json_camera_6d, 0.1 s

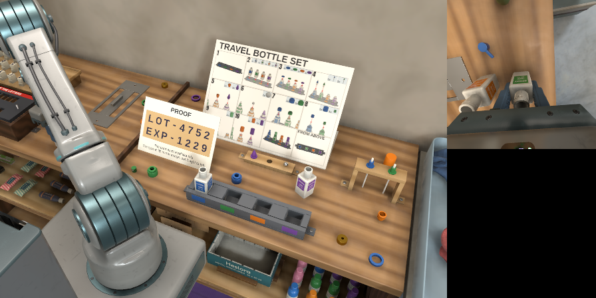R -508 -48 1203, 0 73 69, -48 60 -64, 37. Base. Camera 832, 0 -73 -68
{"arm": {"position": [-0.508, -0.048, 1.203], "rotation": [0.876, 0.333, -0.349, -0.482, 0.600, -0.639], "gripper": 0.037}, "base": [0.000, 0.000, 0.000]}

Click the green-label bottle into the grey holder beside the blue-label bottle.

{"arm": {"position": [-0.504, -0.059, 1.189], "rotation": [0.876, 0.333, -0.349, -0.482, 0.600, -0.639], "gripper": 0.031}, "base": [0.000, 0.000, 0.000]}
